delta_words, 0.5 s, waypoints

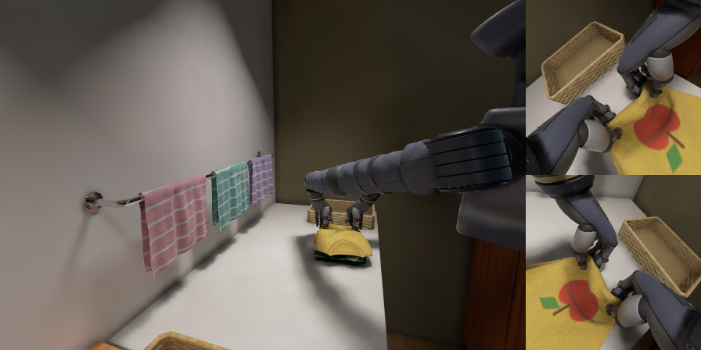R 361 429 1045, -15 95 -26, -24 22 95, 3, tips 16 43 122, 20 62 126, 3 60 125, -13 55 122, -27 56 109. L 260 430 1074, -2 95 -30, -52 -26 -82, 2, tips 20 -43 122, 22 -61 125, 4 -59 125, -13 -54 121, -28 -56 109. Base. Camera 492, 0 18 98, 100 3 0

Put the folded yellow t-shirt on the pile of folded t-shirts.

R right 3 down 1 away 5 tipaway 0 close 3t502523488i500481493m501492497r500499500l500501500 L right 4 down 1 away 4 close 2t499477489i498518493m501507497r500500500l500500500 B500500500
